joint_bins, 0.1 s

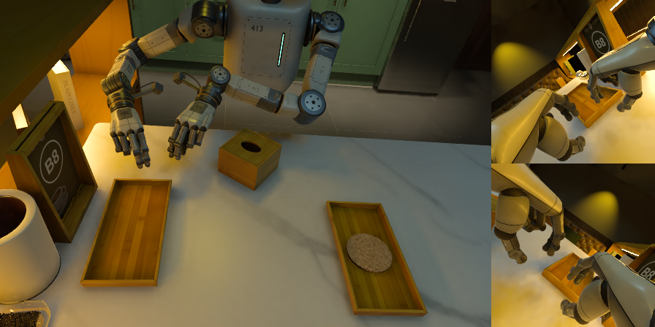R joints -23 56 23 112 88 -34 -25, 448 -311 47, 45 24 -86, 81 27 51, 34, tips 15 22 124, 24 71 125, 6 71 125, -10 40 67, -21 39 60. L joints 56 -10 -81 94 -6 -83 76, 431 -221 68, 42 -24 -87, -84 25 -48, 34, tips 14 -22 124, 24 -72 125, 6 -72 125, -10 -41 66, -21 -39 59. Torso joints 423. Camera 1107 -116 628, -75 7 -65, 2 100 9

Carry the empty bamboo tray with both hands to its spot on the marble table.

132 129 123 124 125 131 130 90 128 128 128 128 128 128 128 128 128 128 128 128 128 128 128 133 128 123 118 132 141 134 91 128 128 128 128 128 128 128 128 128 128 128 128 128 128 128 129
